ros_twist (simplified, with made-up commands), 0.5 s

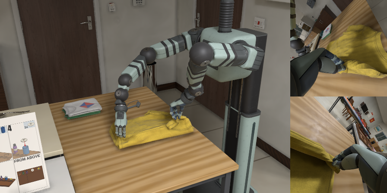R 600 -15 59, 1 0 -100, 43 90 1, 0, tips 12 33 105, 18 42 105, 3 41 105, -10 38 102. L 316 12 112, 1 1 -100, -60 80 0, 0, tips 13 -31 106, 18 -43 106, 5 -42 106, -11 -39 103. Base. Camera 978 1209 832, -34 -85 -41, -92 39 -3

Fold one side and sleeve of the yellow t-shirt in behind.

right_twist: {linear: {x: -0.003, y: -0.039, z: -0.006}, angular: {x: 0.00, y: 0.00, z: 0.00}}
right_gripper: {position: 0.000}
right_thumb: {thumb_x: 0.000, thumb_y: 0.000, thumb_z: 0.000}
right_index: {index_x: 0.000, index_y: 0.000, index_z: 0.000}
right_middle: {middle_x: 0.000, middle_y: 0.000, middle_z: 0.000}
right_ring: {ring_x: 0.000, ring_y: 0.000, ring_z: 0.000}
left_twist: {linear: {x: -0.001, y: -0.084, z: -0.031}, angular: {x: 0.00, y: 0.00, z: 0.00}}
left_gripper: {position: 0.000}
left_thumb: {thumb_x: 0.000, thumb_y: 0.000, thumb_z: 0.000}
left_index: {index_x: 0.000, index_y: 0.000, index_z: 0.000}
left_middle: {middle_x: 0.000, middle_y: 0.000, middle_z: 0.000}
left_ring: {ring_x: 0.000, ring_y: 0.000, ring_z: 0.000}
cmd_vel: {linear: {x: 0.000, y: 0.000}, angular: {z: 0.000}}
